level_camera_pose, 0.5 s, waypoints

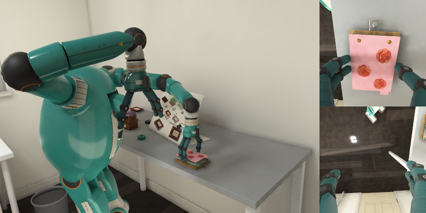R -72 214 735, 1 100 0, 74 -1 67, 126, tips 0 -75 146, 12 74 147, -12 74 147. L 117 500 1064, -3 100 -2, 74 3 67, 83, tips 0 51 145, 12 -50 146, -12 -50 146. Base. Camera 539, -1 24 97, 100 6 0
R482554434501600500574499567126t500500500i500500500m500500500 L529625516497600498574503567083t500500500i500500500m500500500 B500500500

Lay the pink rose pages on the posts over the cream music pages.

L529627516497600498574503567068t500497500i500503500m500503500
